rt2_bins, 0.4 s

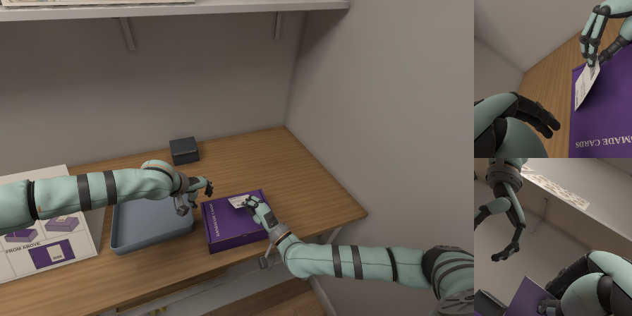R 439 -168 977, 81 35 -47, 49 4 87, 0, tips 13 36 104, 18 46 106, 3 44 105. L 486 -40 997, 4 -4 -100, -56 82 -6, 42, tips 13 -12 104, 18 -66 105, 4 -66 105. Base. Head -17 40. Camera 86 -25 1509, 71 -23 -66, -30 -96 1

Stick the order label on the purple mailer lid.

0 117 127 110 128 128 128 255 128 128 128 128 128 128 128 128 128 132 62 117 134 132 128 122 128 128 128 128 128 128 128 128 128 128 128 128 128 128
